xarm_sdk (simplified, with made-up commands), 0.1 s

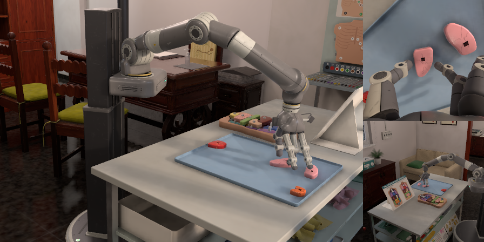R 719 -287 863, 0 0 -100, 43 -90 0, 56, tips 0 -41 176, 30 123 158, 0 38 178, -30 125 157. Base. Camera 596 -1759 1450, -17 93 -31, 98 19 4
arm.set_servo_cartesian([719.4, -287.2, 863.3, -179.8, 0.1, 25.7])
arm.set_gripper_position(310)
arm.move_thumb(0.0, -40.5, 175.9)
arm.move_index(30.3, 123.3, 158.3)
arm.move_middle(0.0, 38.4, 178.0)
arm.move_ring(-30.3, 124.8, 156.6)
base.move(0.0, 0.0, 0.0)

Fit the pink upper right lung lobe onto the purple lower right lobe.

arm.set_servo_cartesian([719.5, -287.3, 852.1, -179.9, 0.0, 25.7])
arm.set_gripper_position(311)
arm.move_thumb(0.0, -40.4, 176.0)
arm.move_index(30.3, 125.2, 157.0)
arm.move_middle(0.0, 38.7, 178.1)
arm.move_ring(-30.3, 124.2, 156.4)
